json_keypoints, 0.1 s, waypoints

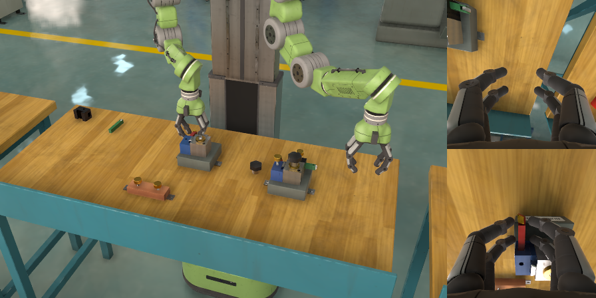R 223 -92 64, 0 0 -100, -4 100 0, 22, tips 18 -19 146, 18 19 147, -18 22 146, -18 -19 147. L 381 502 173, 0 0 -100, -18 98 0, 48, tips 19 32 147, 18 -32 147, -18 -32 147, -18 32 147. Base. Camera 1528 488 991, -77 -28 -57, -32 95 -2
{"right": {"points": [222.4, -91.9, 183.8, 223.8, -112.5, 63.8, 222.0, -71.0, 63.9], "thumb": [18.3, -18.7, 146.3], "index": [18.4, 18.9, 146.6], "middle": [-18.4, 22.4, 146.3], "ring": [-18.4, -18.9, 146.6]}, "left": {"points": [380.1, 502.5, 293.3, 374.3, 535.5, 173.2, 386.7, 469.0, 173.4], "thumb": [18.6, 31.8, 147.0], "index": [18.4, -31.9, 146.6], "middle": [-18.4, -31.5, 146.6], "ring": [-18.4, 31.7, 146.8]}, "base": [0.0, 0.0, 0.000]}

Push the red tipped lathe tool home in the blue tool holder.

{"right": {"points": [175.9, -92.6, 183.3, 176.5, -113.3, 63.2, 175.1, -71.2, 63.3], "thumb": [18.8, -19.2, 146.1], "index": [18.4, 19.4, 146.4], "middle": [-18.4, 21.1, 147.0], "ring": [-18.4, -18.6, 146.7]}, "left": {"points": [380.7, 502.9, 292.7, 374.8, 535.9, 172.6, 387.2, 469.3, 172.8], "thumb": [18.6, 31.7, 147.0], "index": [18.4, -32.2, 146.7], "middle": [-18.4, -31.9, 146.7], "ring": [-18.4, 32.1, 146.9]}, "base": [0.7, 0.6, 0.001]}
